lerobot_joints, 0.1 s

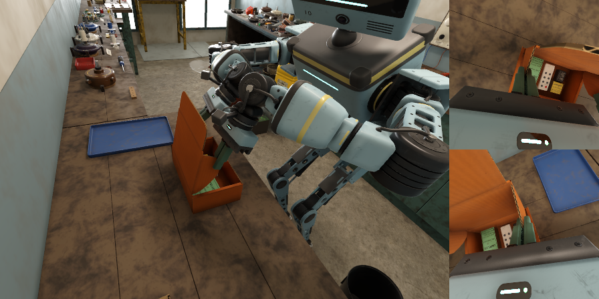R joints 114 17 -81 103 38 -97 87, 608 -42 154, 72 -9 -69, -15 -99 -3, 3. L joints 127 35 -87 99 72 -85 69, 613 161 164, 43 2 -90, 9 -100 2, 2. Torso joints 355. Base. Camera 800 556 574, -36 -68 -64, -91 41 7
{"right_j1.pos": 114.2, "right_j2.pos": 17.4, "right_j3.pos": -80.6, "right_j4.pos": 102.7, "right_j5.pos": 38.5, "right_j6.pos": -97.2, "right_j7.pos": 87.1, "right_grip.pos": 2, "left_j1.pos": 126.7, "left_j2.pos": 35.0, "left_j3.pos": -86.9, "left_j4.pos": 98.6, "left_j5.pos": 72.2, "left_j6.pos": -85.4, "left_j7.pos": 69.4, "left_grip.pos": 2, "t1.pos": 355.0, "forward.pos": 0.0, "left.pos": 0.0, "turn_left.pos": 0.0}

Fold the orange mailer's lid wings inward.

{"right_j1.pos": 112.4, "right_j2.pos": 18.9, "right_j3.pos": -86.6, "right_j4.pos": 109.3, "right_j5.pos": 26.7, "right_j6.pos": -97.5, "right_j7.pos": 93.3, "right_grip.pos": 3, "left_j1.pos": 124.8, "left_j2.pos": 39.8, "left_j3.pos": -89.2, "left_j4.pos": 110.1, "left_j5.pos": 60.5, "left_j6.pos": -81.2, "left_j7.pos": 77.4, "left_grip.pos": 3, "t1.pos": 355.5, "forward.pos": 0.0, "left.pos": -0.1, "turn_left.pos": 0.0}
